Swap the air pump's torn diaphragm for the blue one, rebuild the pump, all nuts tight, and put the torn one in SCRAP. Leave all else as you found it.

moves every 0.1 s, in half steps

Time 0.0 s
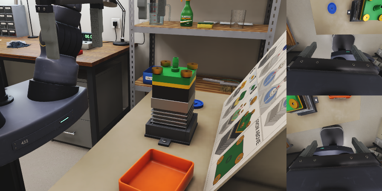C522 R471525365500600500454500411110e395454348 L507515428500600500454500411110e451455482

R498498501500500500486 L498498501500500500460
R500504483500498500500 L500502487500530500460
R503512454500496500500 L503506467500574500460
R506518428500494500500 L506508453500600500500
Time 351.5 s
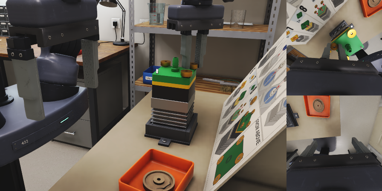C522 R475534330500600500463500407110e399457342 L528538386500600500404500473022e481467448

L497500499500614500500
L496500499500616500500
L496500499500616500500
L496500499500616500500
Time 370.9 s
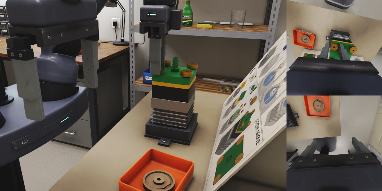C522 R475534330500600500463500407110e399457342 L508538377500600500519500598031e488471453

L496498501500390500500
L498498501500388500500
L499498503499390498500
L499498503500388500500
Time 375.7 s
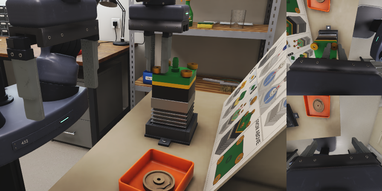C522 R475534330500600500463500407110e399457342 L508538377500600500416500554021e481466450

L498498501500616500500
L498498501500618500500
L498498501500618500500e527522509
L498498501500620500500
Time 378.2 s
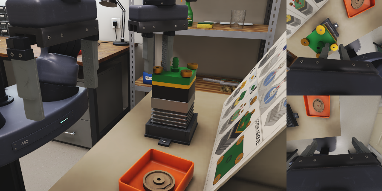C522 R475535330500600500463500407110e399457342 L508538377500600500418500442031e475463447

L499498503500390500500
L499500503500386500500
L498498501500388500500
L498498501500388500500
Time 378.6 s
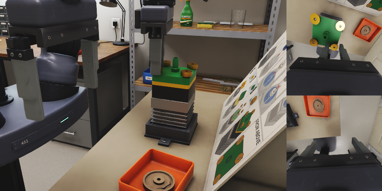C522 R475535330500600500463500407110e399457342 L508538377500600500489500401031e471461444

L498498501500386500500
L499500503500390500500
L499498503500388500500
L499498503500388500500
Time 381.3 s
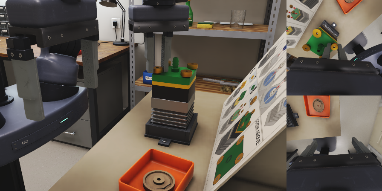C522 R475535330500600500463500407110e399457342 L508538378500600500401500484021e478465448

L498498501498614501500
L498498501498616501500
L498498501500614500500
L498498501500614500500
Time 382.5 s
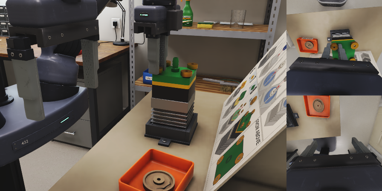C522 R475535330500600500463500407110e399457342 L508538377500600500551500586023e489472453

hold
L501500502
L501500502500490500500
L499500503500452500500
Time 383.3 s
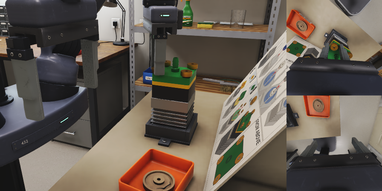C522 R475535330500600500463500407110e399457342 L508538377500600501476499597031e486470452

L498498501500388500500
L499498503500388500500
L498498501499388498500
L498498501499388498500
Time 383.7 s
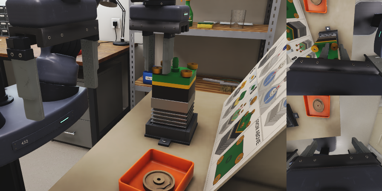C522 R475535330500600500463500407110e399457342 L508538377500600500411500545031e481466450

L499498503500388500500
L499500503498386501500
L498500501500386500500
L498498501500390500500
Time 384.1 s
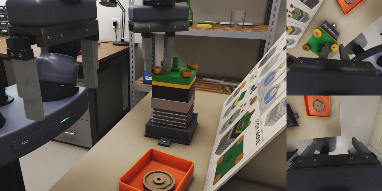C522 R475534330500600500463500407110e399457342 L508538377500600500408500462031e476464447

L498498501500388500500
L499498503500386500500
L499498503500388500500
L499498503498388501500
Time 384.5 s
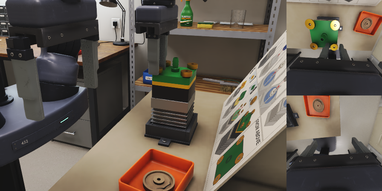C522 R475535330500600500463500407110e399457342 L508538377500600500469500405031e472462445

L498498501498390501500
L498498501500388500500
L498500501500386500500
L499500503500388500500
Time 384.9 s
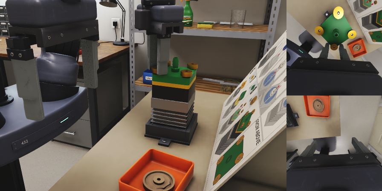C522 R475535330500600500463500407110e399457342 L508538377500600500552500414031e467460442

L499498503500398500469
L498498501500434500500
L498500501500476500500
hold
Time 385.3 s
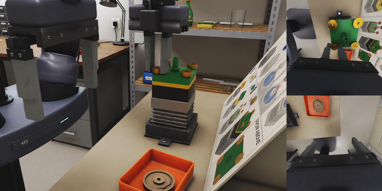C522 R475535330500600500463500407110e399457342 L508538377500600500586500449022e465460440

hold
hold
L499500503500508500500
L499500503500546500500
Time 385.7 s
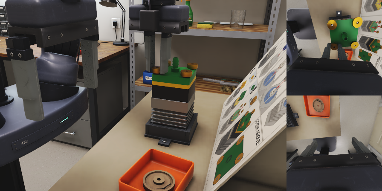C522 R475535330500600500463500407110e399457342 L508538377500600500582500443021e465460440

L499500503500586500500e523506515
L499500503499604498500
L501500502500606500500
L501500502500606500500
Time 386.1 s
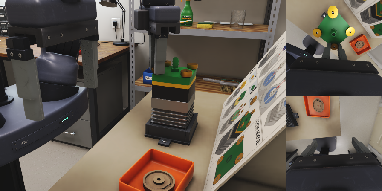C522 R474534330500600500463500407110e399457342 L508538377500600500518500402021e469461443

L501500502500606500500
L501500502500606500500
L500500500500606500500
L500500500500608500500
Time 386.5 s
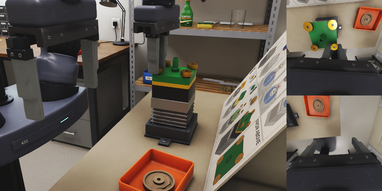C522 R475534330500600500463500407110e400457342 L508538378500600500441500419021e473462446

L500500500500606500500
L500500500500606500500
L500500500498608501500
L500500500498606501500
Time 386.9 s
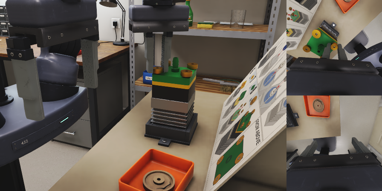C522 R475534330500600500463500407110e400457342 L508538378500600500401500487021e477464448

L499500498500608500500
L497500499500608500500
L497500499498608501500
L497500499498606501500
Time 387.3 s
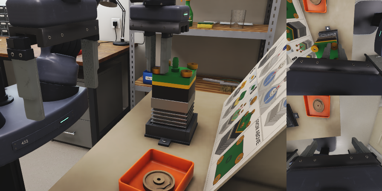C522 R475534330500600500463500407110e400457342 L508538378500600500423500564021e481467450

L497500499498608501500
L497500499500608500500
L496500499500606500500e525518510
L496500501498596501500
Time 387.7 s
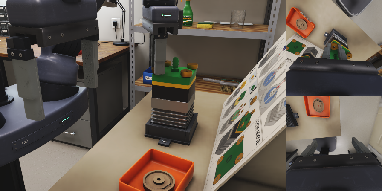C522 R475534330500600500463500407110e399457342 L509538377500600500492500600021e486470452

L496500501498582501500
L496500501500566500500
L496500501500550500500
L496500501500530500500
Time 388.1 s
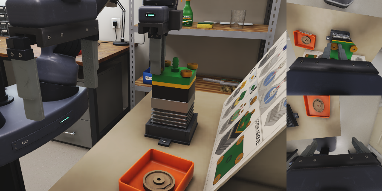C522 R475534330500600500463500407110e399457342 L508538377500600500535500594021e489472453

hold
hold
L496500501500502500513
hold
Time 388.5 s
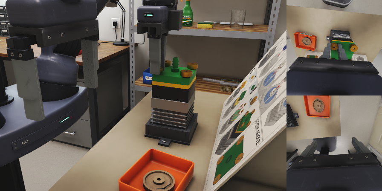C522 R475535330500600500463500407110e399457342 L508538377500600500537500593022e489472453

hold
hold
hold
L501498502
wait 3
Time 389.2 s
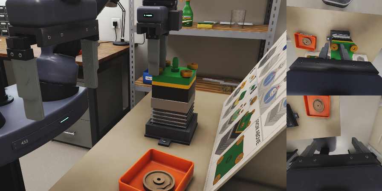C522 R475534330500600500463500407110e399457342 L508538377500600500538500593034e489472453

L498484501
L499470504500496500540
L507458525500480500540
L516454550500458500540
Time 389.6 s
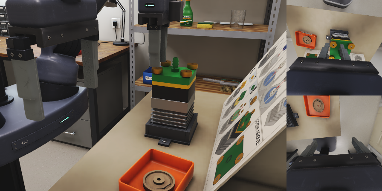C522 R475535330500600500463500407110e399457342 L509534378500600500535500594034e487470455

L525462570500426500540
L529476581500398500540
L530486583500390500540
L531488585500388500530
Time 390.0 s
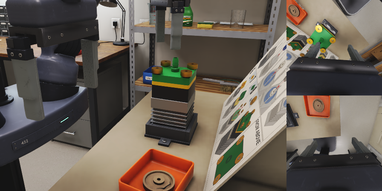C522 R475534330500600500463500407110e399457342 L515527394500600500473500596087e479464466

L532492586500386500500
L532494586500386500500
L531496585500388500500
L531498585500388500500
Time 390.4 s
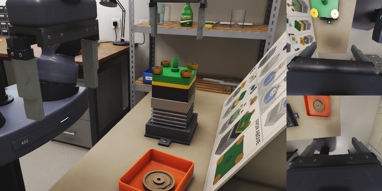C522 R475534330500600500463500407110e400457342 L523526415500600500405500532110e471460474

L532500586500384500500
L532500586500386500500
L531498585500388500500
L531498585500390500500
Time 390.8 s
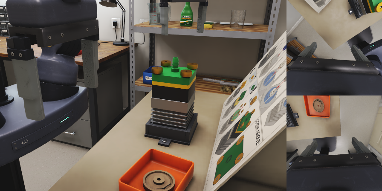C522 R475534330500600500463500407110e400457342 L530526434500600500416500447110e465459478

L528498577500398500500
L524500566500412500500
L514500539500446500500
L503498514
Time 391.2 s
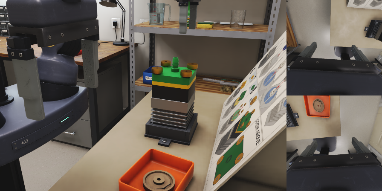C522 R475534330500600500463500407110e400457342 L536526448500600499463499407110e464458480

L498498501502498499500
hold
hold
hold
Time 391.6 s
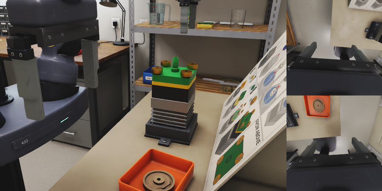C522 R475534330500600500463500407110e400457342 L536526448500600500464500407110e464458480

hold
hold
hold
hold
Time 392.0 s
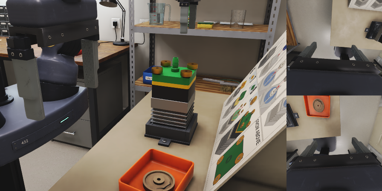C522 R475534330500600500463500407110e400457342 L536526448500600500464500407110e464458480

hold
hold
hold
hold
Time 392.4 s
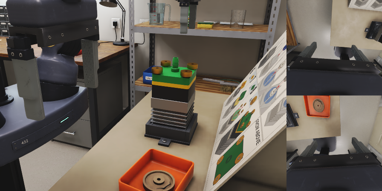C522 R475534330500600500463500407110e400457342 L536526448500600500464500407110e464458480

done
